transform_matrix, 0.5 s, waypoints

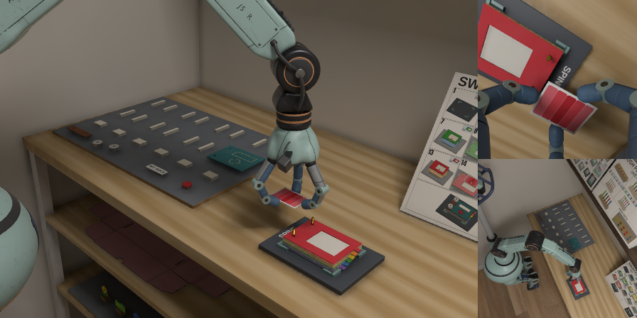R 412 -359 75, 0 -7 -100, -1 100 -7, 48, tips 0 -31 134, 29 15 134, -29 15 134. Base. Camera -264 -878 580, 64 62 -44, 70 -71 2
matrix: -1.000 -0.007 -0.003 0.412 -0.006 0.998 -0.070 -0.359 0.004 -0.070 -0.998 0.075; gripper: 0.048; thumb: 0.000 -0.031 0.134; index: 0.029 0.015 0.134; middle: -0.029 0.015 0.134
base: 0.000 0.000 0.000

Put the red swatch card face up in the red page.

matrix: -1.000 0.008 -0.003 0.405 0.008 0.996 -0.090 -0.451 0.002 -0.090 -0.996 0.075; gripper: 0.034; thumb: 0.000 -0.031 0.133; index: 0.025 0.014 0.133; middle: -0.025 0.014 0.133
